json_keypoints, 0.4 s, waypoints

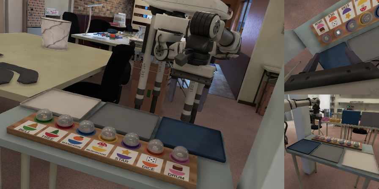R 754 275 191, 0 1 -100, 0 -100 -1, 80. Base. Camera 1405 417 411, -87 -38 -32, -45 88 17
{"arm": {"points": [754.2, 274.2, 311.4, 754.5, 324.8, 191.7, 754.3, 224.8, 191.2]}, "base": [0.0, 0.0, 0.000]}

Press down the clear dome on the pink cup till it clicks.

{"done": true}
